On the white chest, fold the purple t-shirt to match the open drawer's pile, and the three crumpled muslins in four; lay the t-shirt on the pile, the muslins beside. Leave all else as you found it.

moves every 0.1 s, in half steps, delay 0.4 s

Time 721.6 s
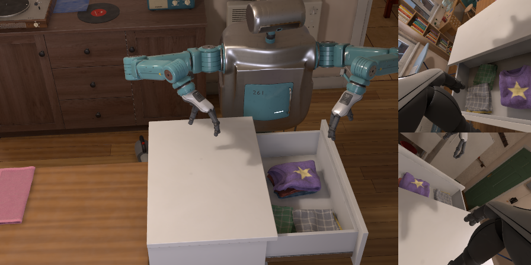C541 R502812622501599484581490442096t515488623i521603625m504606626e437795691 L622812618514599501571490569096t515512623i521397625m504394626e686782678

hold
hold
hold
hold
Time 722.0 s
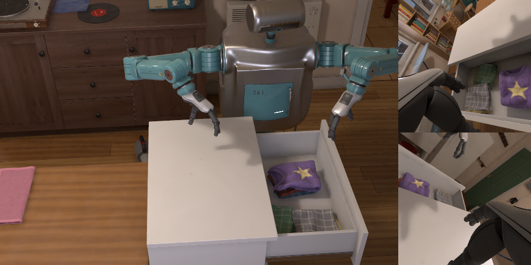C541 R502812622501599484581490442096t515488623i521603625m504606626e437795691 L622812618514599501571490569096t515512623i521397625m504394626e685782678

hold
hold
hold
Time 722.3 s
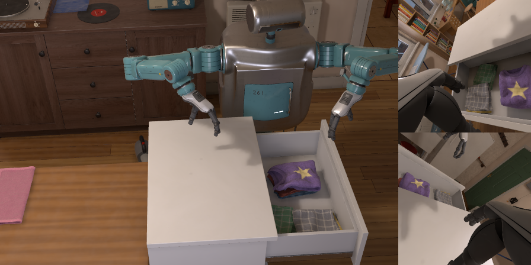C541 R502812622501599484581490442096t515488623i521603625m504606626e437795691 L622812618514599501571490569096t515512623i521397625m504394626e685782678

hold
hold
hold
hold
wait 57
done
